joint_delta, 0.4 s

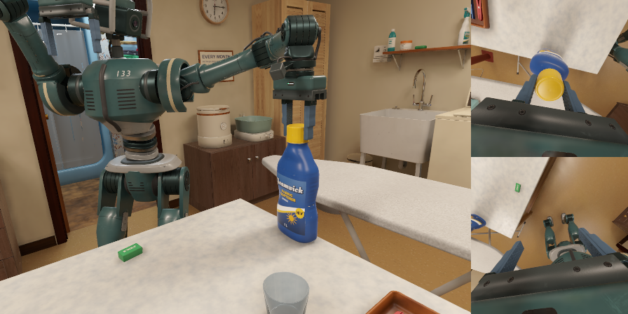R joints 146 -1 -104 70 -33 98 -112, 346 62 457, 0 0 -100, 0 -100 0, 110. L joints -15 108 13 75 107 -92 -55, 384 596 251, 0 0 -100, -70 -71 0, 48. Torso joints 435. Camera 1045 557 382, -95 -15 -27, -14 99 -4

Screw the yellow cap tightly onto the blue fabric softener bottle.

R500500500499500501500500 L498491516504486486275515
